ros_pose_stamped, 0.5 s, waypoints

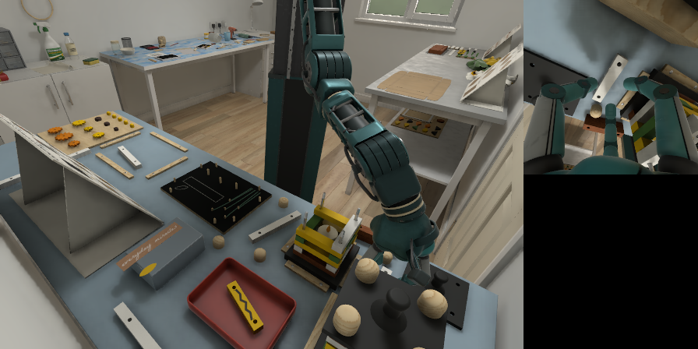R 540 243 51, 0 0 -100, -45 -89 0, 45, tips 0 -31 152, 26 15 152, -27 16 152. Base. Camera 900 75 501, -80 -16 -58, -23 97 3
pose: {position: {x: 0.5397, y: 0.2434, z: 0.0508}, orientation: {x: 0.972, y: -0.233, z: 0.000, w: 0.002}}
gripper: {position: 0.0452}
thumb: {thumb_x: 0.0000, thumb_y: -0.0308, thumb_z: 0.1524}
index: {index_x: 0.0262, index_y: 0.0151, index_z: 0.1523}
middle: {middle_x: -0.0274, middle_y: 0.0158, middle_z: 0.1523}
base: {forward: 0.0000, left: 0.0000, turn_left: 0.000}

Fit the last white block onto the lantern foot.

pose: {position: {x: 0.5397, y: 0.2434, z: 0.0168}, orientation: {x: 0.972, y: -0.233, z: 0.001, w: 0.002}}
gripper: {position: 0.0444}
thumb: {thumb_x: 0.0000, thumb_y: -0.0310, thumb_z: 0.1519}
index: {index_x: 0.0263, index_y: 0.0157, index_z: 0.1524}
middle: {middle_x: -0.0266, middle_y: 0.0152, middle_z: 0.1526}
base: {forward: 0.0002, left: 0.0000, turn_left: 0.000}
